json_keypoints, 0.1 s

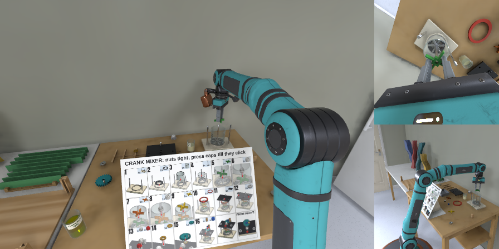R 789 132 984, -1 0 -100, -88 47 0, 26. Base. Camera -66 252 1393, 88 6 -47, 7 -100 -1
{"arm": {"points": [789.8, 132.0, 1103.6, 809.4, 121.3, 983.5, 769.0, 142.8, 983.7]}, "base": [0.0, 0.0, 0.000]}

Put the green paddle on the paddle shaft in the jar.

{"arm": {"points": [790.4, 131.5, 1103.2, 806.4, 122.7, 983.1, 773.1, 140.4, 983.3]}, "base": [0.0, -0.1, 0.000]}
